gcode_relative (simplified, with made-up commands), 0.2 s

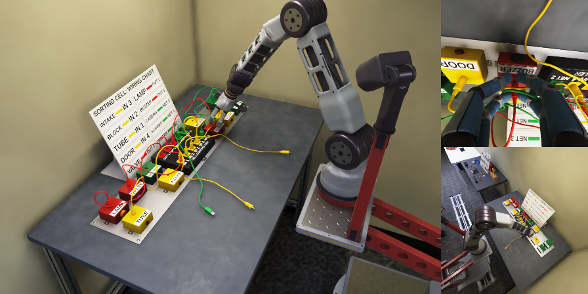R 870 -173 74, 44 5 -90, -13 99 -1, 4, tips 18 -10 147, 18 10 147, -18 12 147, -18 -12 147. Base. Camera 270 1028 930, 35 -72 -60, -91 -42 -2

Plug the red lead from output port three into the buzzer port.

G91 G1 X-0.5 Y0.9 Z0.5 A-0.9 B5.6 C0.0 S4.4
M100 (middle) 0.0 -1.6 -0.2
M100 (ring) 0.0 1.6 -1.2
